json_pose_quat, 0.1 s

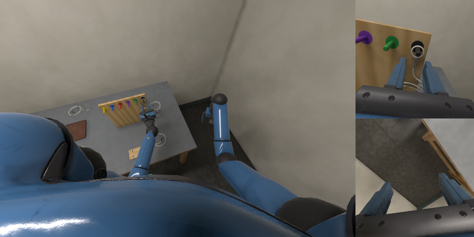R 556 -120 182, 0 0 -100, 0 100 0, 94. L 564 347 238, 85 52 0, 52 -85 0, 35. Base. Camera 98 14 894, 52 11 -85, 20 -98 0
{"right": {"position": [0.556, -0.120, 0.182], "rotation": [0.000, 0.000, -1.000, 0.000], "gripper": 0.094}, "left": {"position": [0.564, 0.347, 0.238], "rotation": [0.193, -0.682, -0.192, -0.679], "gripper": 0.035}, "base": [0.000, 0.000, 0.000]}

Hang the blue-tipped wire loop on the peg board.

{"right": {"position": [0.555, -0.120, 0.182]}, "left": {"position": [0.539, 0.333, 0.238], "rotation": [0.193, -0.681, -0.192, -0.680]}}
